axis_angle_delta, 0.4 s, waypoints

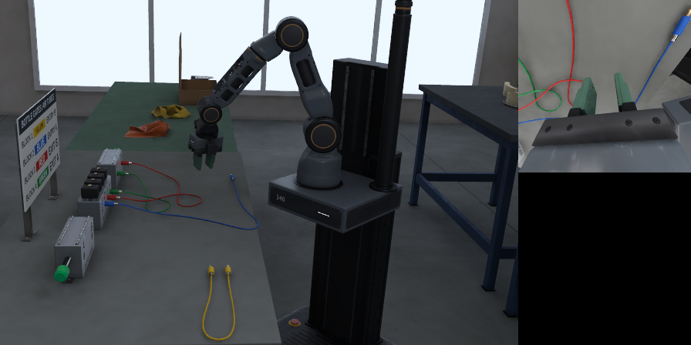R 292 -290 92, -5 -19 -98, -97 24 0, 32. Base. Camera 1536 1131 699, -69 -65 -32, -70 72 4

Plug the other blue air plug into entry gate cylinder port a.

position: -13.2 -1.0 -3.0; rotation: 0.00 0.02 -1.00 23.9
base: 0.0 0.0 0.0
